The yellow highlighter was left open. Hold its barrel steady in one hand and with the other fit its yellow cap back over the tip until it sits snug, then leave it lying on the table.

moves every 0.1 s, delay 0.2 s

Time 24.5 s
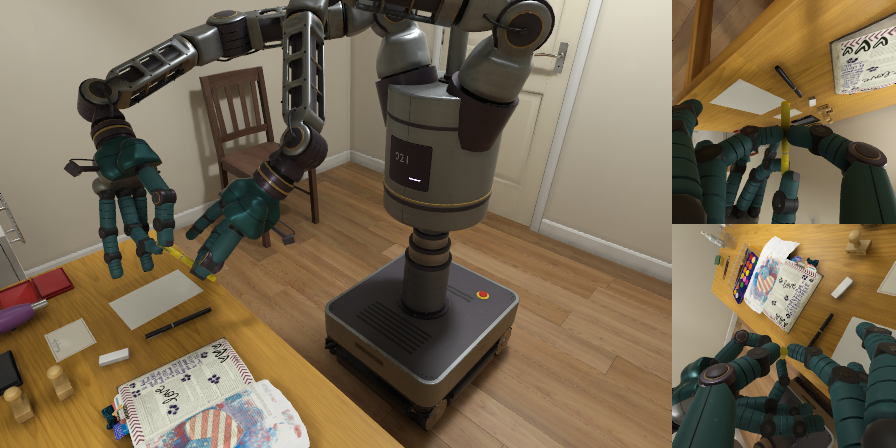C531 R405620432544567440428566521007t500481731i537624732m500516733r463625732e425537577 L424637431432569476516482403003t500519708i537362725m500487711r463362725e494502534

Li500491493r500490493
hold
hold
R501497500501500500500t500507498m500489496
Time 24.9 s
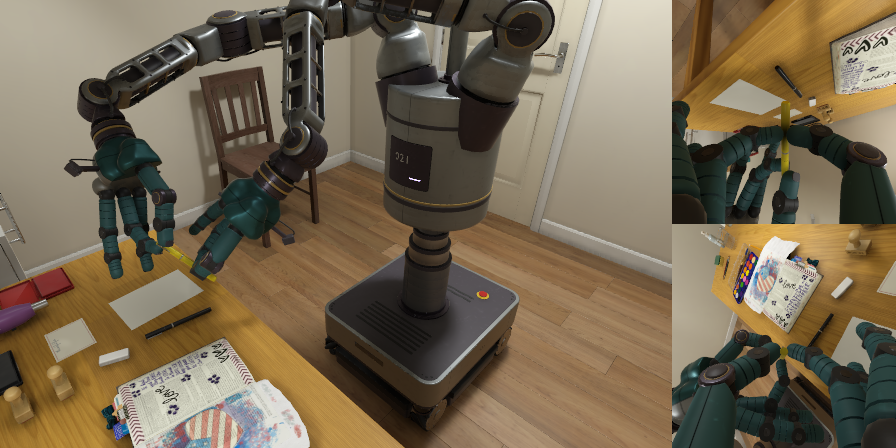C531 R405620432544567440428566521007t500481731i537624732m500516733r463625732e425537577 L424637431432569476516482403003t500519708i537349717m500487711r463348716e494502534

R501496501t500500499m500499500
R498494501t500499500m500501500
R495491502t500499499m500501499
R491487507t500498499m500501499 L503500500502496500500
